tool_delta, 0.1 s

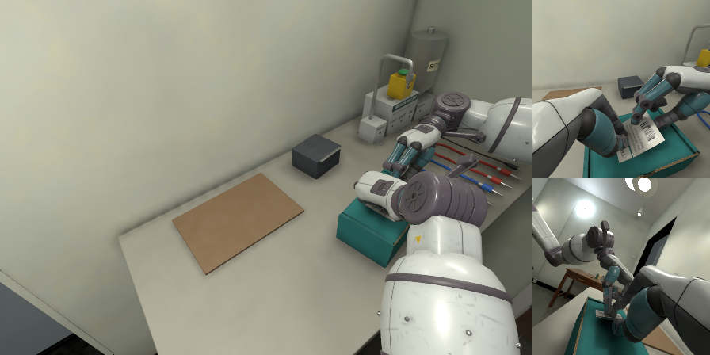R 273 487 493, -47 75 -47, -67 -65 -37, 12, tips 22 35 153, 23 80 155, 9 54 93. L 234 509 451, 32 88 34, 71 0 -70, 0, tips 22 -47 153, 26 -62 154, 9 -54 86. Base. Camera 1471, -5 67 74, 100 8 0

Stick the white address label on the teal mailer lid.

R499499500500500500501t500500500i500501500m500500500 L498499506500500500500t500494498i500503499m500500499 B500500500
